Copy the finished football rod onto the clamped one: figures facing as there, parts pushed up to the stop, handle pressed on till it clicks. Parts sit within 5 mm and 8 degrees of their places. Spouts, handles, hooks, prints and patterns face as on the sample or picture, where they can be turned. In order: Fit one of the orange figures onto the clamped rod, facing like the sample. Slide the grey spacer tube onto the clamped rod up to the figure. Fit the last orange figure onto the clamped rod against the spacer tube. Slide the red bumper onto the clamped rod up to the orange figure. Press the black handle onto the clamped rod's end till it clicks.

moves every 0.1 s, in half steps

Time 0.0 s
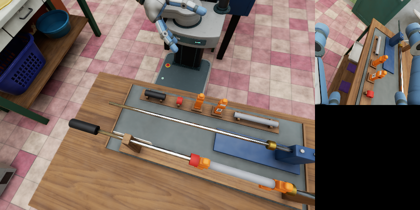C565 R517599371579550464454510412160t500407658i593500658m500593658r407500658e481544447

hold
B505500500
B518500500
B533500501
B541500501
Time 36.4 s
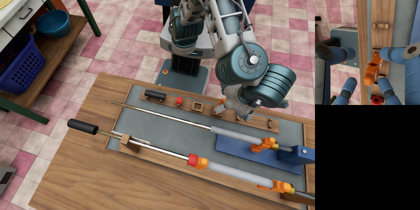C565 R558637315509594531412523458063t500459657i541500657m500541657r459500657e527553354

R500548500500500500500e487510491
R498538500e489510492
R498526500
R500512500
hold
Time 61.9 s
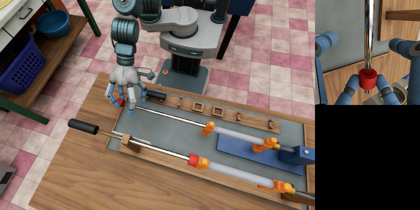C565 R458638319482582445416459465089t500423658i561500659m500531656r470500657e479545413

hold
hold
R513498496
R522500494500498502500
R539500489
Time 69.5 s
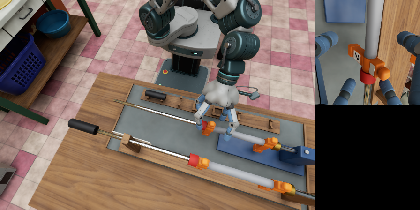C565 R536635297480582446419455462100t500425658i575500657m500545657r455500658e514551382

R492446549t500511500i488500500r501500500
R468452557502500498500t500512500i488500500
R443470560505502497500t500511500i488500500
R421486560507502495500t500511500i488500500
R411496560509502496500t500512500i488500500
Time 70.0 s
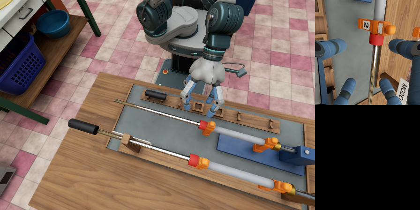C565 R523627312482584449418458461084t500442658i558500657m500544657r456500657e501544396

R405500558509502496500t500512500i488500500
R407500559507502497500t500512500i488500500
R407500559507502497500t500503499i494500499m500494499r506500499
R407500559507502495500t500512497i480500495m500479494r521500494
R405500556507502495500t500504499i495500499m500496499r504500499
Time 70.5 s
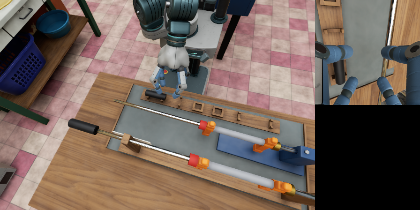C565 R498627328484587454416464460058t500457656i540500655m500534655r466500655e484542416

R407502557507502495500t500513497i484500496m500487496r513500496
R414518552509502498500t500497502i506500503m500512503r488500503
R426538544507502497500
R449562531505502497500i509500503
R470574518505502497500
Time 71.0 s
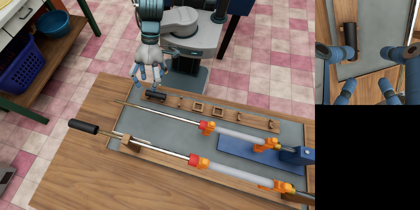C565 R480637340487590458414469460067t500456658i543500658m500543657r458500657e481542430

R486564507
R495544503
R500520502500500500500
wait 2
R500500500
hold
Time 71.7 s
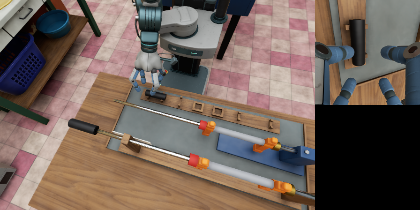C565 R479645341487591460414469459068t500456658i544500658m500544657r457500657e482542424

R500506500
R500516500
R500532500
R500548500
R500550500
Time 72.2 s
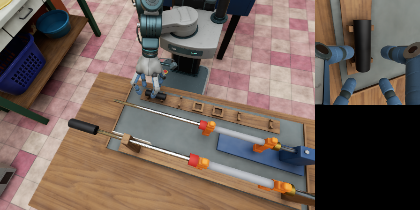C565 R479653341487591460414469459068t500456658i544500658m500544657r457500657e483542419

R502538500e507510473
R502524502
hold
hold
hold
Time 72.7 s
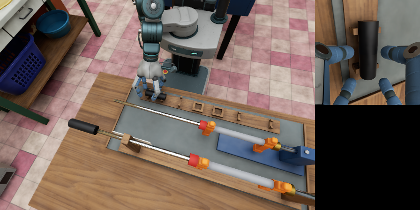C565 R479657341487591460414469460068t500456658i544500658m500544657r457500658e484544415

hold
Rt500513500i488500500m500488500r512500500
hold
Rt500513500i487500500m500488500r512500500
Rt500511500i487500500m500488500r513500500
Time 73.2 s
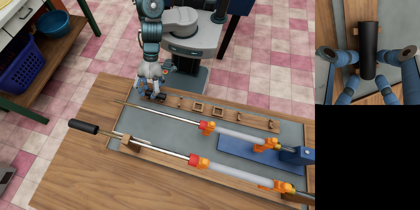C565 R479657341487591460414469459044t500469658i533500658m500532658r468500658e484544415

Rt500506498i492500497m500493498r507500498
Rt500517492i474500487m500478489r522500489
Rt500527484i459500474m500464477r535500477
hold
R500500500t500522489i465500480m500471483r528500484
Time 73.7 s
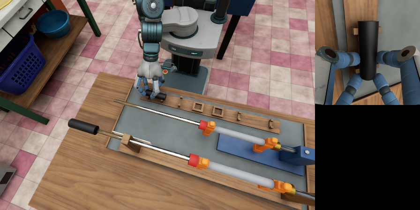C565 R479657341487591460414469459035t500472656i531500657m500527656r475500656e484544415

Rt500524487i461500476m500468480r531500481
Rt500526486i457500472m500464477r534500478
Rt500528485i455500470m501462475r536500476
Rm501462475
R500492500m501462475
R500480500m501462475
R494464499
R484452501e496500548
R459452502498500502500
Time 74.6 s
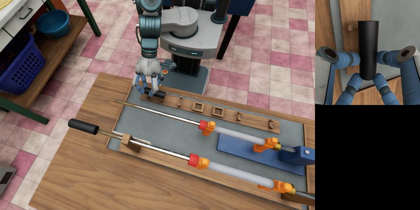C565 R477650341487591460414469459035t500472656i531500657m500527656r475500655e483543421

R430462504493500503500m501462475
R409472498491502502500i455500469m501462475
R398476500491502502500m502462475
R393474503491502502500m502462475
R391474503491502502500m502463475
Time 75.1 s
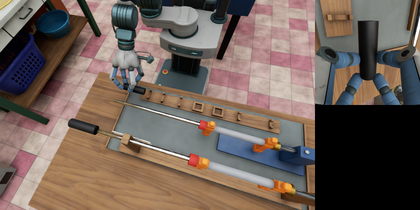C565 R454642342484587454414465462035t500472656i531500657m500527656r475500655e479543429

R392474499489502504500t500527485m502463475
R394476497489502504500m502463475
R406482481491502504500m502463476r535499477
R422492460493502503500i455499469m502463476r535499477
R449498449493500503500i455499469m502463476r535499477
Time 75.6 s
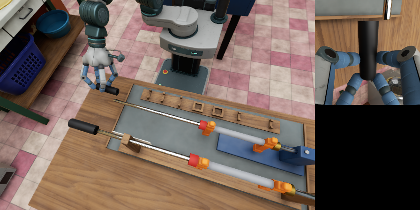C565 R428637338482583448415460466035t500472656i531500657m500527656r475500655e472545425

R472502458i455499469m502463476r535499477
R489502473i455499469m503463476r535499477
R496502487i455499469m503463476r535499477
Ri455499469m503463476r535499477
Ri455499469m503463476r535499477
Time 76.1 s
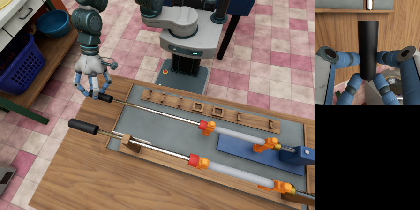C565 R424637332481582446415458467035t500472656i531500657m500527656r475500655e469547420

Ri455499469m503463476r535499478
Rm503463476r535499478
R502500500i455499468m503463476r535499477
R509500498498500498500i455499468m503463476r535499478
R515500495499498496500i455499468m503463476r535499478
R518500493i455499468m503463476r535499478
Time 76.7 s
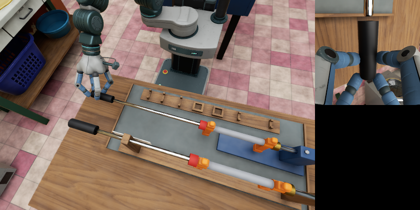C565 R426637331483582445415460467035t500472656i531500657m500527656r475500656e469547420

R518500493i455499468m503463476r535499478
R524500493i455499468m503463476r535499478
R530500492i454499468m503463476r535499478
R539500487i454499467m503463476r534499478
R544498484i454499467m503463476r534499478
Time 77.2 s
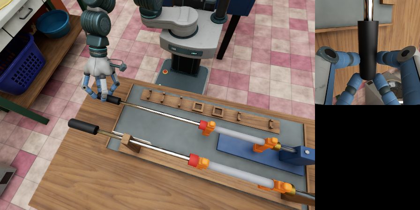C565 R434637328483582445415460467035t500472656i531500657m500527656r475500656e471546419

R546498485500498500500i454499467m503463476r534499478
R542500486i454499467m504463476r534499479
R537500487i454499467m504463476r534499479
R540500486i455499468m504463476r534499478
R533498486i455499468m504463476r534499478
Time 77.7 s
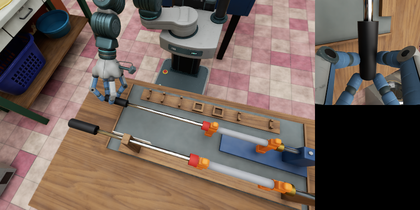C565 R441637326481582446415459468036t500472656i530500657m500527656r474500656e475545418

Rt501527485i455499468m504463476r534499478
Rt501527485i455499468m504463476r534499479
Rt501527485i455499468m504463476r534499479
Ri457500472m500462474r537500474
R515500495
R507500497
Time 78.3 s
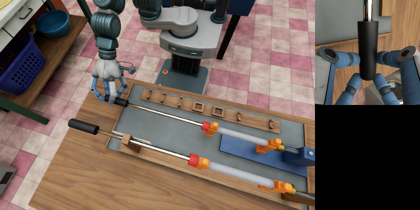C565 R441637326482582446415459467035t500472656i531500657m500527656r474500656e475545418

R500500500e495506507
R495500503
R495498505
hold
R495498505
